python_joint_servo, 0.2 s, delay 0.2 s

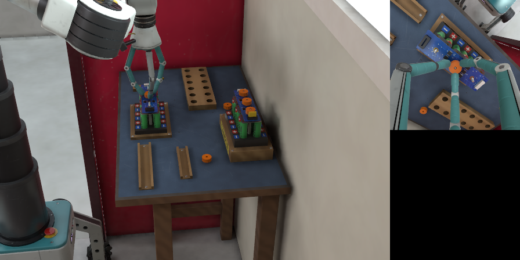R joints 69 33 -96 121 65 -84 -9, 435 -32 98, 0 0 -100, -16 99 0, 19, tips 0 -16 199, 14 8 199, -14 8 199. Torso joints 455. Camera 410 -1320 804, 10 83 -55, 99 -12 -1
arm.servo_j([1.208, 0.571, -1.684, 2.109, 1.140, -1.468, -0.158])
arm.gripper.move(0.019)
arm.move_thumb(0.000, -0.016, 0.199)
arm.move_index(0.014, 0.008, 0.199)
arm.move_middle(-0.014, 0.008, 0.199)
torso.move(0.455)

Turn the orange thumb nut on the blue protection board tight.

arm.servo_j([1.100, 0.567, -1.563, 2.109, 1.094, -1.563, 0.785])
arm.gripper.move(0.004)
arm.move_thumb(0.000, -0.007, 0.196)
arm.move_index(0.004, 0.003, 0.195)
arm.move_middle(-0.003, 0.001, 0.195)
